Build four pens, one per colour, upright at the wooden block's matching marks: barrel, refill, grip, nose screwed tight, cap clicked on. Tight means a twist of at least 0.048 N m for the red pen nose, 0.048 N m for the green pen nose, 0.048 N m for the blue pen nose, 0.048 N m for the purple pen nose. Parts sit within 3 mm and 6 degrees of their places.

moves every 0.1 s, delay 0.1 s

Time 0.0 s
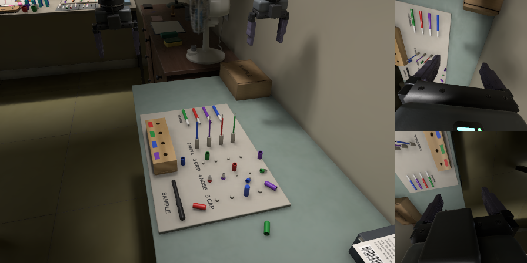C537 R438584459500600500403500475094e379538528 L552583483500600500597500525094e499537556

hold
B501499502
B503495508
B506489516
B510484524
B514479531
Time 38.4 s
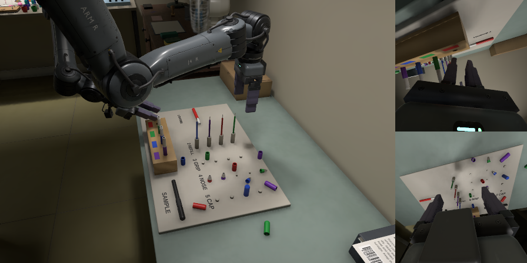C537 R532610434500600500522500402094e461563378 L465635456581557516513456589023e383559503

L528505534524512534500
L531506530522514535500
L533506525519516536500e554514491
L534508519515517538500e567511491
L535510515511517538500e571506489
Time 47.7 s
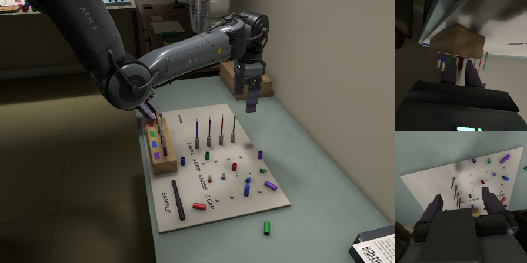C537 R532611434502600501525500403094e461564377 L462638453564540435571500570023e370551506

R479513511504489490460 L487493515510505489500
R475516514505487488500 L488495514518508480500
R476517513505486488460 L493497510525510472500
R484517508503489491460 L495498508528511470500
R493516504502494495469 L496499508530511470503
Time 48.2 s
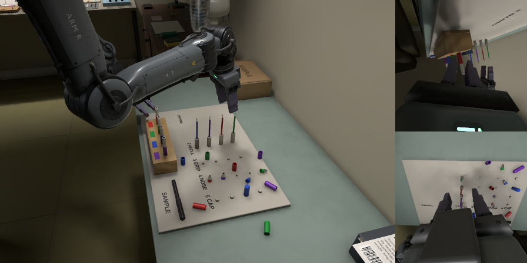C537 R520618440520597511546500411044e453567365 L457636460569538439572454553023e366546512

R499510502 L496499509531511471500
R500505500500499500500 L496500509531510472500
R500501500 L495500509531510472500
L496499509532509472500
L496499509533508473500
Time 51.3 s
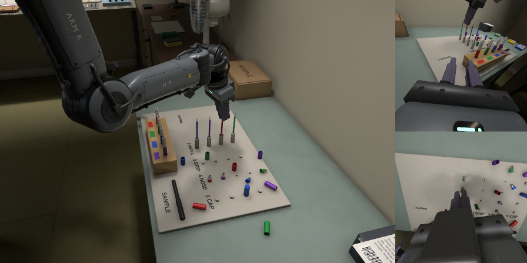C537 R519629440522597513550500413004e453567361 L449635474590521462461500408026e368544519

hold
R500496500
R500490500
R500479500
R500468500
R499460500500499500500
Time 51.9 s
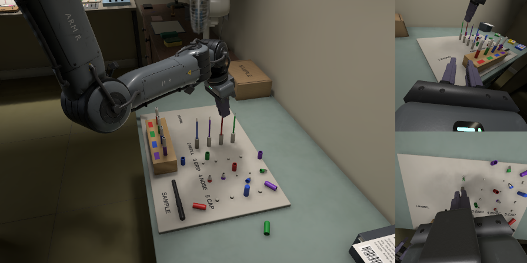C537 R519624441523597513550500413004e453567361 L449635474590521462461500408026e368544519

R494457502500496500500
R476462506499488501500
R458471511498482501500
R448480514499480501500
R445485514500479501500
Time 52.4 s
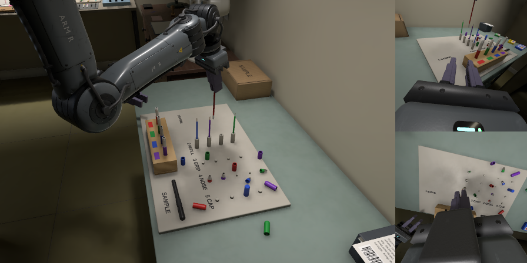C537 R509603443520597515563499423004e447568362 L449635474590521461461500408026e368544519

R444486515500479501500
R444486515500480501500
R445486514500480501500
R448488513501480500500
R458497511501482500500
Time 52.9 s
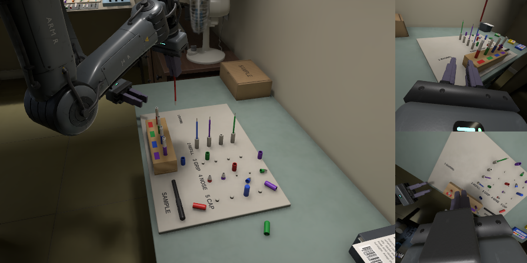C537 R478594451511597521588500453004e437568360 L449635474590521461461500408026e368544519

R470507508501485500500
R484513505501491500500
R495513501
R500509500
hold
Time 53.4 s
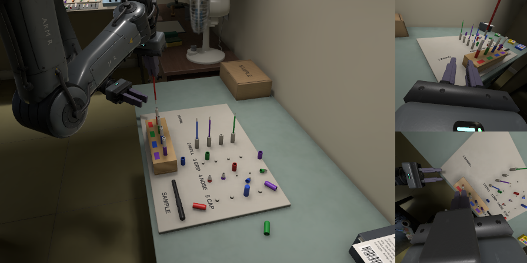C537 R464597454507597525596500474004e434568358 L449635474590521462461500408026e368544519

R500502500
hold
R501500500
hold
hold
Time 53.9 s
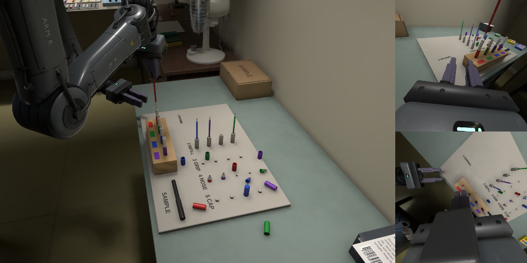C537 R464599454507597525596500473004e434568357 L449635474590521462461500408026e368544519

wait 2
R500501499
R500503499
R500504499
R500504499
R500505500
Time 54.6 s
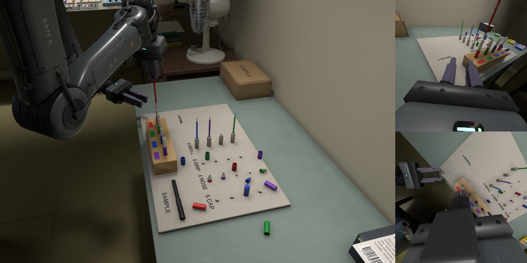C537 R464600454507597525596500473004e434568357 L449635474590521462461500408026e368544519

R500507500
R500514500
R500523500
R500530500
R500535499
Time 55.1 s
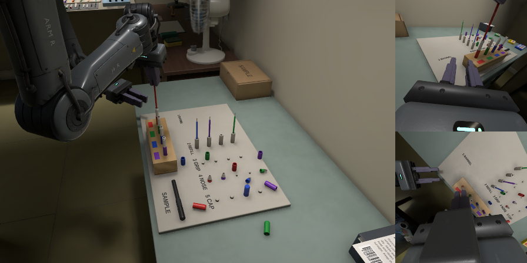C537 R464607454507597525596500473004e437568355 L449635474590521462461500408026e368544519

R500534499
R500530500
R500522500
R500514500
R499507500
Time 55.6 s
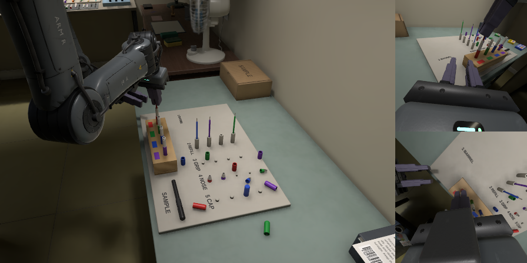C537 R464623454507597525596500473004e444567352 L449635474590521462461500408026e368544519

R500503500
hold
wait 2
R500500500500500500512
hold
hold
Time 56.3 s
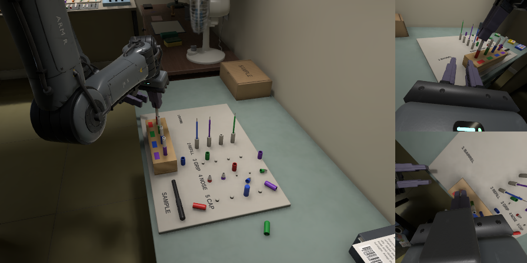C537 R464626454507597525596500473004e444567351 L449635474590521462461500408026e368544519

hold
hold
hold
hold
R500496500
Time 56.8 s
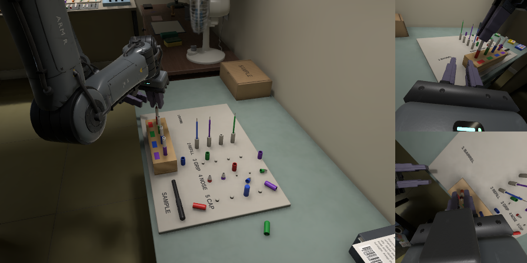C537 R464626454507597525596500473016e444567352 L449635474590521462461500408026e368544519

R500490500
R503479500500502500500
R509470499499504500500
R528473496499508500500
R547480493500511500504
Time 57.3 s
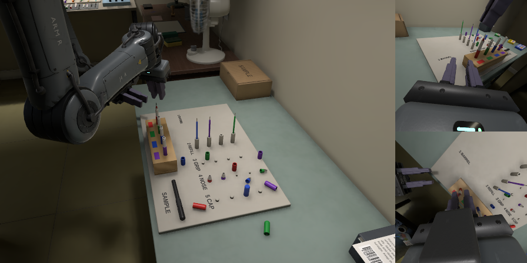C537 R467615453508597524595500469016e441567353 L449635474590521462461500408026e368544519

R557488490500512500500
R559495490499513500500
R559499491499512500500
R559500491500512500500
R559503490500512499500
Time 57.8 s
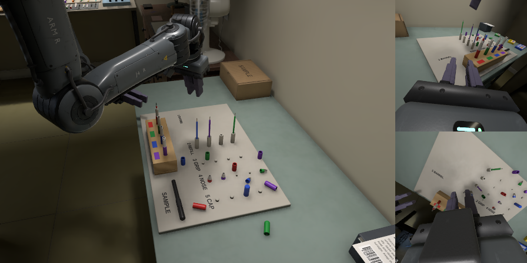C537 R499611448513597521585500448020e440568363 L449635474590521462461500408026e368544519

R558506490500512499500
R555512491500512499500
R546517493501511499500
R528520495501508499500
R511520498500505499500
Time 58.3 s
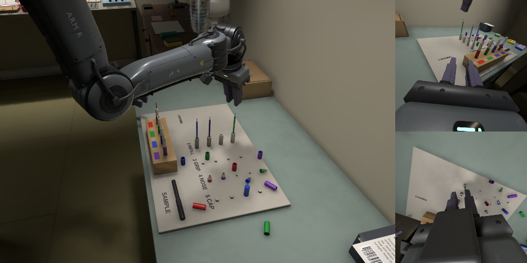C537 R528617444518597519572500431020e452566371 L449635474590521462461500408026e368544519

R502514499
R500506500
hold
hold
R500500500
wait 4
R500503500
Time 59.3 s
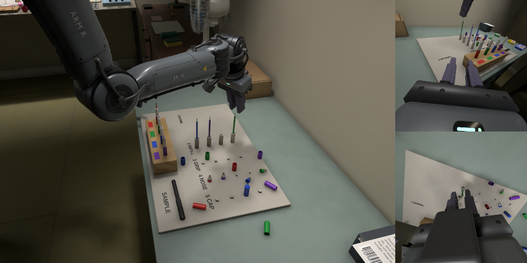C537 R529622444519597518570500429020e455566370 L449635474590521462461500408026e368544519

R500507500
R500511500
R499514499
R499512499
R500507500500500500480
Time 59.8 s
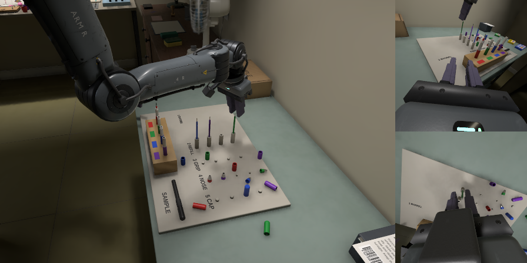C537 R529627444519597518570500429020e456566369 L449635474590521462461500408026e368544519

R500503501
R500501500
hold
hold
hold
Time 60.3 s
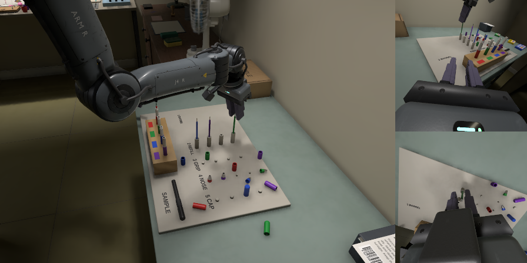C537 R529629444519597518570500429013e456566369 L449635474590521462461500408026e368544519

hold
hold
R500499500
R500495500
R500490500
R500478500
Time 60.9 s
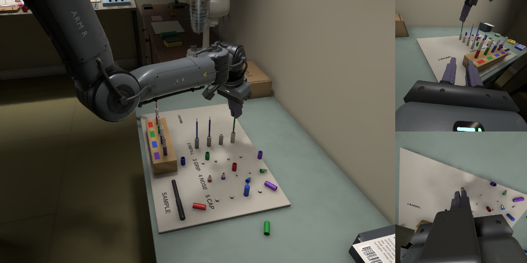C537 R529627443519597518570500429003e456566369 L449635474590521462461500408026e368544519

R499466501
R497458501500499500500
R491455500500498501500
R472463499499496501500
R453473498499494500500
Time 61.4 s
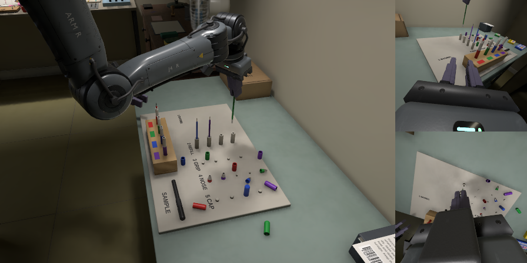C537 R526607444518597519572500430003e452566372 L449635474590521461461500408026e368544519

R442482497500493500500
R440487497500493501500
R440488498500493501500e473501479
R440487499500494500500e478500477
R440487498500494500500e484498475
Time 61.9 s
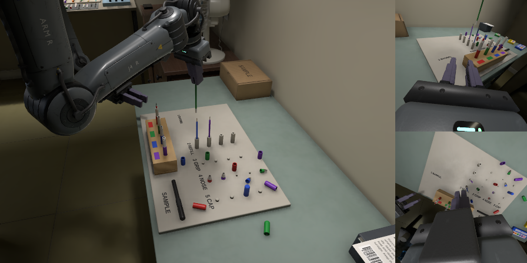C537 R494597442516597521580500440003e436568361 L449635474590521461461500408026e368544519

R442488498500493501500e489497475
R451497498500493501500e495497478
R463507499500495501500
R480513500500497501500
R493514501
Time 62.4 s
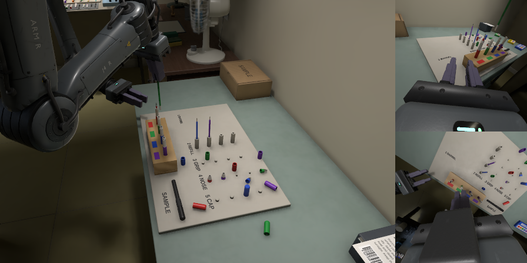C537 R468595440513597522586500449003e433567348 L449635474590521461461500408026e368544519

R499510501
R500505500
hold
hold
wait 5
R500502500
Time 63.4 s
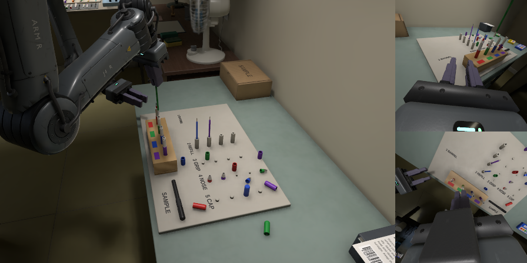C537 R468598441513597522586500449003e434566346 L449635474590521462461500408026e368544519

R500503500
R499504499
R499504499
R500505500
R500508500
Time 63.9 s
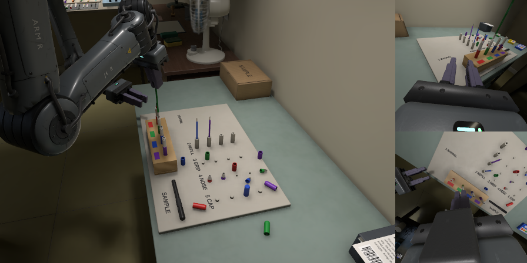C537 R468600440513597522586500449003e435566345 L449635474590521462461500408026e368544519

R500515500
R500522500
R500530500
R500535500
R500534500
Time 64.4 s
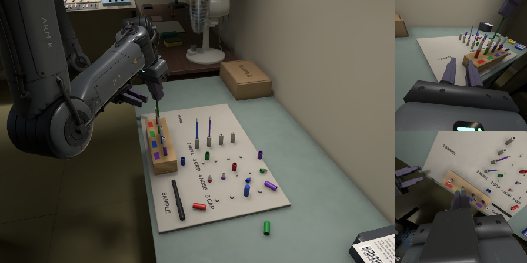C537 R467613440513597522586500449003e441566341 L449635474590521462461500408026e368544519

R500530500
R500522500
R500513500
R500507500
R500504500
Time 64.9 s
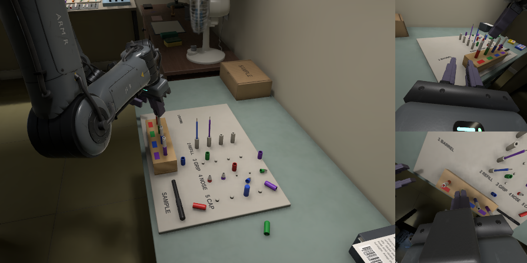C537 R468625440513597522586500449003e450565339 L449635474590521462461500408026e368544519

hold
hold
hold
R500500500500500500513
hold
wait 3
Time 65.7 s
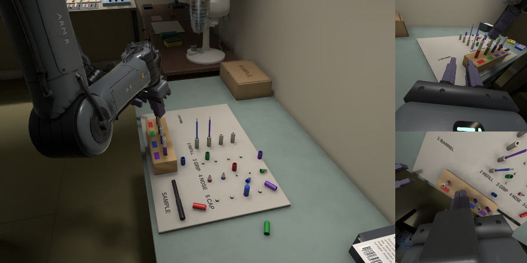C537 R468626440513597522586500449005e450565339 L449635474590521462461500408026e368544519

hold
R500497500
R500493500
R502484500
R509473499
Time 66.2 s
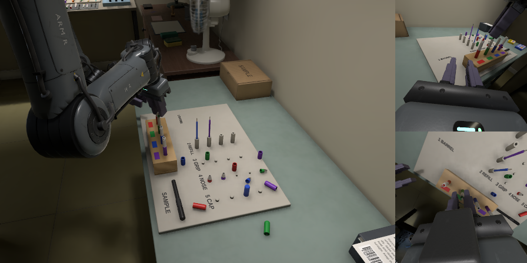C537 R468623440513597522586500449016e450565339 L449635474590521462461500408026e368544519

R524472497500500500504
R544483494
R555496492
R556506491
R545513492
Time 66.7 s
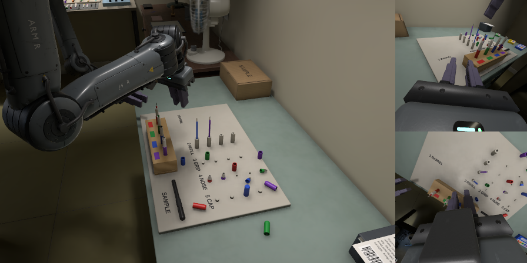C537 R488615438512597522586501449017e434567349 L449635474590521462461500408026e368544519

R527518496500500499500
R511517498
R503510499
R500504500
hold
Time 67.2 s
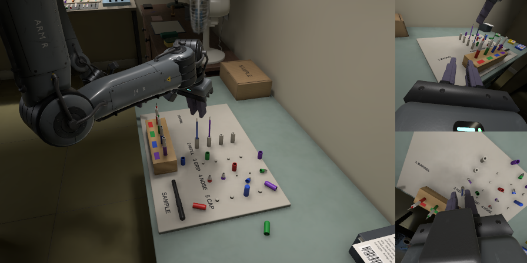C537 R498622436513597522586500449020e438568353 L449635474590521462461500408026e368544519

hold
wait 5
R500503500
R500507500
R500512500
R500515500
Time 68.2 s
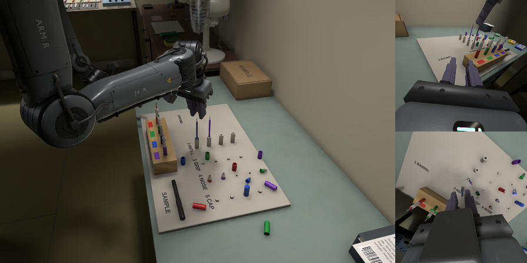C537 R498624436513597522586500449020e439568352 L449635474590521462461500408026e368544519

R500511500
R499507500500500500480
hold
hold
hold
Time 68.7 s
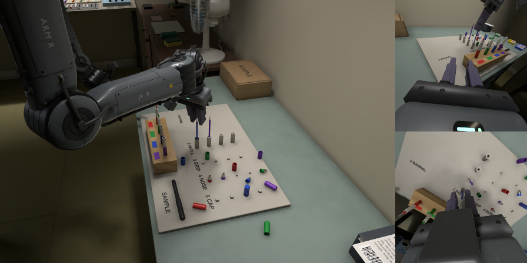C537 R498629436513597522586500449020e442567350 L449635474590521462461500408026e368544519

hold
R500500500
R500499500
R500496500
R500491500
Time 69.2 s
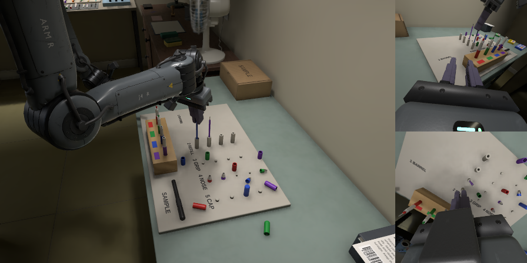C537 R498629436513597522586500449004e442567350 L449635474590521462461500408026e368544519

R500480500
R500469500
R498461501
R495457499500502500500
R480460492499507500500
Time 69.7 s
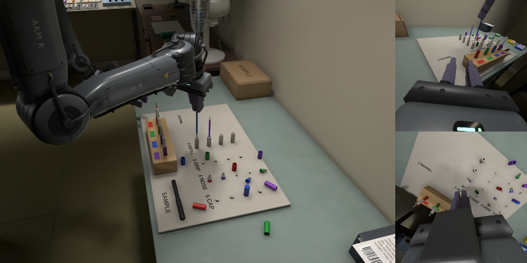C537 R498615436513597523586500449004e434568356 L449635474590521462461500408026e368544519

R463467486499511500500
R455471484500511500500e484495468
R456475485500511501500e490494469
R462485489500510501500e501495469
R471496491500508500500e510496472
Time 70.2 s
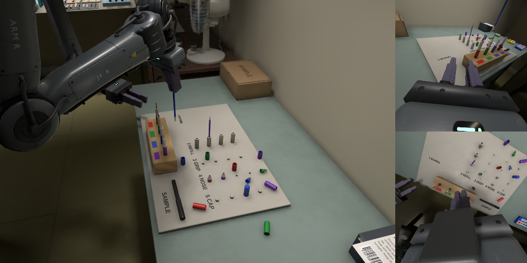C537 R479596430517597520576500435004e425565346 L449635474590521461461500408026e368544519

R485506495500505500500e511497481
R495511498e509498490
R499509500e504499495
R499505500e502500498
Re501500499
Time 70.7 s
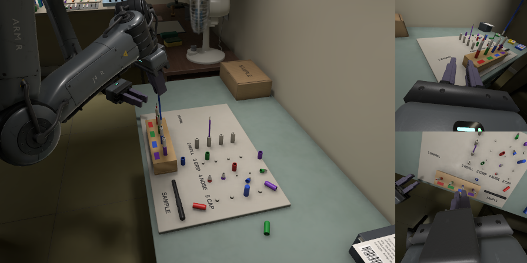C537 R472598427519597518570500429004e430564337 L449635474590521462461500408026e368544519

hold
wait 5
R500501500
R500503500
R500504500
R500504500
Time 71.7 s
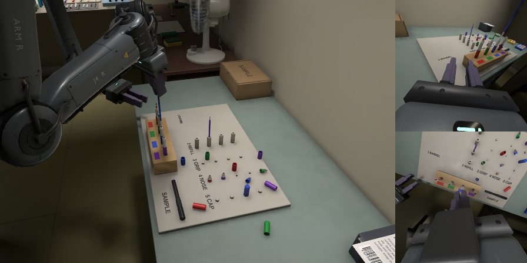C537 R471599427519597518570500429004e431564336 L449635474590521462461500408026e368544519

R500505500
R499507500
R499514500
R500522500
R501530500
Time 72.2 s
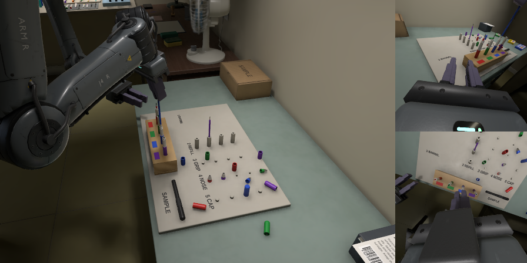C537 R471604427519597518570500429004e436564334 L449635474590521462461500408026e368544519

R500535501
R500534500
R500530500
R499522500
R499514500
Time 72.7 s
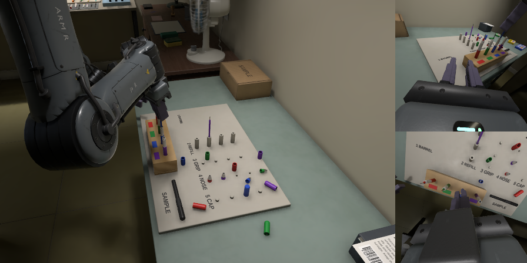C537 R472621427519597518570500429004e457560329 L449635474590521462461500408026e368544519

R500508500
R500504500
R500501500
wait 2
R500500500500500500512
hold
